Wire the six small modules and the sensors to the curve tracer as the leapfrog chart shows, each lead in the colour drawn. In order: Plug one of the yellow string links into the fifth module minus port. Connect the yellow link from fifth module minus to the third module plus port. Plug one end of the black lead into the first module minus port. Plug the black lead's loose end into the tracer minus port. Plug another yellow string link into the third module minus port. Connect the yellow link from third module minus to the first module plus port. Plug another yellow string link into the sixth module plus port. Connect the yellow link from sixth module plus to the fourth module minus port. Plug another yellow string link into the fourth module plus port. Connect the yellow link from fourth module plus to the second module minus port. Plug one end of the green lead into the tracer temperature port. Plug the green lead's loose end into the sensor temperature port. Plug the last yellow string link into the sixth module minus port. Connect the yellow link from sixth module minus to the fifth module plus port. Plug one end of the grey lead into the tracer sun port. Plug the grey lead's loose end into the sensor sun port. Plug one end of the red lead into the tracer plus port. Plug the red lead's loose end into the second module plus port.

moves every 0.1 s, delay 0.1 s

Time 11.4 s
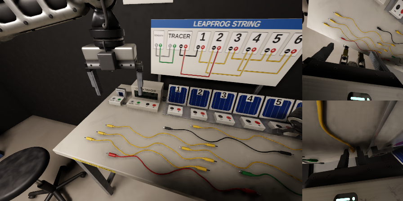C537 R681612306568571482526500597024e627527262 L482548316500600500600500500110e417511291 E500537

hold
R500502500
R500504500
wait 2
R500502500
R500501501500500501476
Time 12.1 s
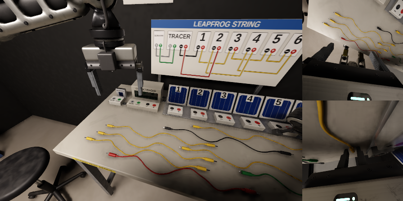C537 R681612306569570482526500597024e627528263 L482548316500600500600500500110e417511292 E500537

hold
hold
hold
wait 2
R500497499
R500493499
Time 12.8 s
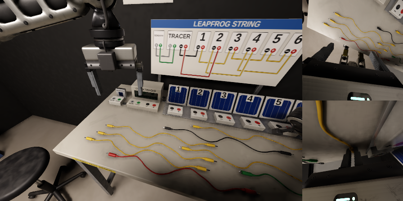C537 R681611306568571482526500597010e627527262 L482548316500600500600500500110e417510291 E500537

R499487500502502501500
R498484500505504503500
R497485500510508506500
R495488500514511508500
R494492501517514510500
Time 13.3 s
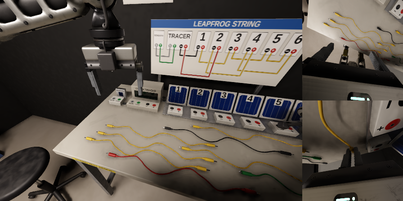C537 R680605306562577484534492594010e629525257 L482548316500600500600500500110e417511291 E500537

R494495501519516511500
R494496501520517511500
R493496502520516511500
R493495502520516512500
R493495502520516512500
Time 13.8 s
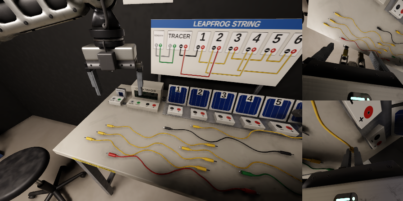C537 R676602307542591500563471572010e634531242 L482548316500600500600500500110e417511291 E500537

R493495503520516512500
R493494503519516511500e498538478
R492492503519517511500e495535480
R492491502520517512500e493534481
R492490502520516512500
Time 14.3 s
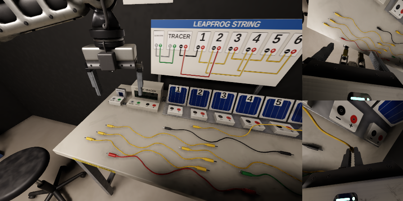C537 R672598308525594524587467537010e634550229 L482548316500600500600500500110e417511291 E500537

R492488503520516511500
R491487503520516511500
R491486504520516512500
R489488509519516512500
R487490517519516511500
